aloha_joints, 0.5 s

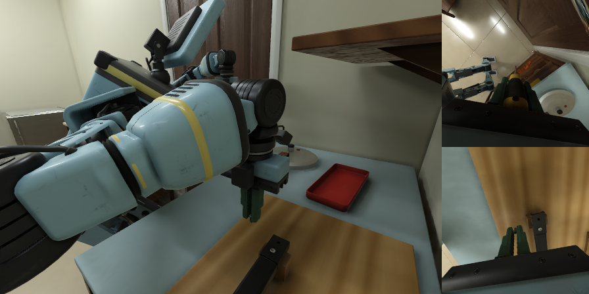R joints 140 96 -91 126 -82 103 -13, 345 -458 103, 0 1 -100, 69 -73 -1, 8. L joints 157 54 -94 113 118 -103 138, 428 253 229, -2 -1 -100, 97 -24 -1, 33. Torso joints 304. Base. Camera 248 -761 349, 13 93 -33, 99 -15 -3
[2.732, 0.940, -1.641, 1.973, 2.064, -1.794, 2.408, 0.30, 2.439, 1.681, -1.581, 2.199, -1.424, 1.804, -0.219, 0.07, 0.304, 0.000, 0.000, 0.000]

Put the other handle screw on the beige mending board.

[2.732, 0.940, -1.640, 1.973, 2.064, -1.795, 2.408, 0.00, 2.398, 1.700, -1.557, 2.019, -1.483, 1.813, -0.426, 0.00, 0.304, 0.000, 0.000, 0.000]
